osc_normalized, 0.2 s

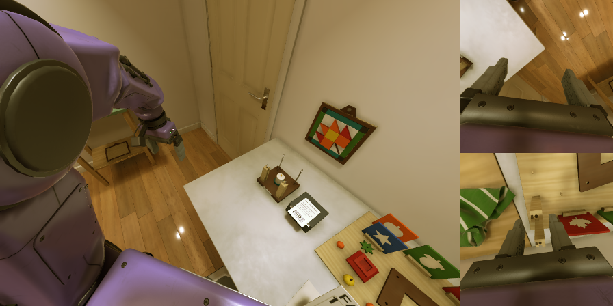R 204 -737 158, 0 0 -100, 68 73 0, 42. L 401 329 329, 0 0 -100, 0 100 0, 94. Base. Camera 126 23 714, 65 20 -74, 30 -95 0

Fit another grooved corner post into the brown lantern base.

[0.000, -0.002, -0.153, 0.001, 0.000, -0.060, 0.10, 0.000, 0.000, 0.000, 0.000, 0.000, 0.000, -1.00, 0.000, 0.000, 0.000]
